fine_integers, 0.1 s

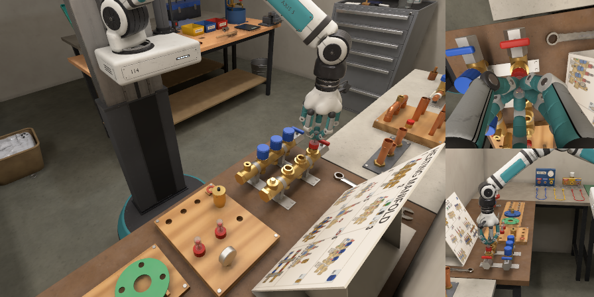R 655 279 131, 0 0 -100, 53 -85 0, 10, tips 0 -14 145, 12 -4 146, 8 10 145, -8 11 145, -13 -5 145. Base. Camera 997 -326 585, -64 47 -61, 62 78 -5
65531,27923,13137,-30183,-8678,35,1035,0,-1364,14523,1217,-423,14553,755,1011,14547,-802,1057,14529,-1292,-478,14495,0,0,0

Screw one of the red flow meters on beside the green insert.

65519,27849,13134,-31366,-1666,48,0,-100,-360,13924,-261,187,13570,-215,-167,13585,23,-220,13631,126,-50,13589,-15,3,0
